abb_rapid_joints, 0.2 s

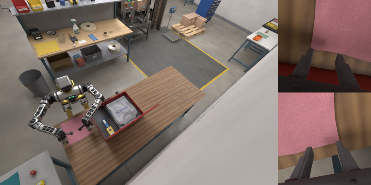R joints 100 30 -88 73 -85 98 -51, 539 -177 72, 3 0 -100, 100 7 3, 44. L joints 109 14 -103 69 -71 89 -34, 526 63 73, 3 0 -100, -100 -6 -3, 43. Torso joints 250. Base. Camera 1150 104 1512, -45 40 -80, 51 85 13
T_ROB_R: MoveAbsJ [100.0,30.4,-87.5,72.6,-84.8,98.5,-51.2], vmax, fine, tool0;
T_ROB_R: g_MoveTo 44.4;
T_ROB_L: MoveAbsJ [109.2,14.4,-102.6,68.6,-71.4,89.2,-34.3], vmax, fine, tool0;
T_ROB_L: g_MoveTo 43.1;
Set_torso [249.6];
Set_base [0.0,0.0,0.0];

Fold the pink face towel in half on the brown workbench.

T_ROB_R: MoveAbsJ [98.2,30.3,-88.0,72.0,-85.4,97.2,-51.8], vmax, fine, tool0;
T_ROB_L: MoveAbsJ [107.2,14.1,-103.3,68.0,-72.1,88.0,-34.7], vmax, fine, tool0;
Set_base [0.0,0.1,0.0];
